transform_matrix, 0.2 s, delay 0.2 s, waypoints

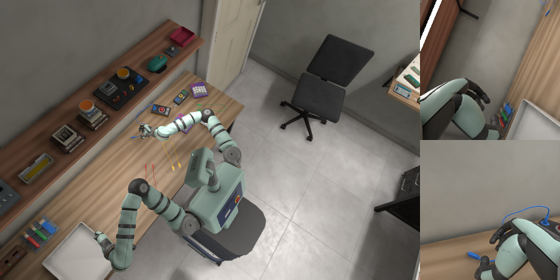R 706 -64 67, 42 57 -70, 80 -60 -1, 15, tips 13 19 90, 14 58 91, 5 36 62. L 394 513 242, 38 24 -89, -92 23 -33, 14, tips 14 -21 90, 14 -58 91, 5 -36 62. Base. Camera 36 417 1533, 18 -44 -88, -82 -57 12
right matrix: 0.427 0.799 0.424 0.706 0.559 -0.602 0.571 -0.064 0.711 -0.007 -0.703 0.067; gripper: 0.015; thumb: 0.013 0.019 0.090; index: 0.014 0.058 0.091; middle: 0.005 0.036 0.062
left matrix: -0.128 -0.916 0.379 0.394 -0.941 0.233 0.245 0.513 -0.312 -0.326 -0.892 0.242; gripper: 0.014; thumb: 0.014 -0.021 0.090; index: 0.014 -0.058 0.091; middle: 0.005 -0.036 0.062
base: 0.000 0.000 0.000

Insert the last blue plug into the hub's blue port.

right matrix: 0.430 0.796 0.427 0.712 0.558 -0.606 0.567 -0.065 0.710 -0.005 -0.705 0.033; gripper: 0.014; thumb: 0.014 0.021 0.090
left matrix: -0.129 -0.915 0.382 0.394 -0.941 0.235 0.244 0.513 -0.313 -0.328 -0.891 0.242
base: 0.000 0.001 0.001
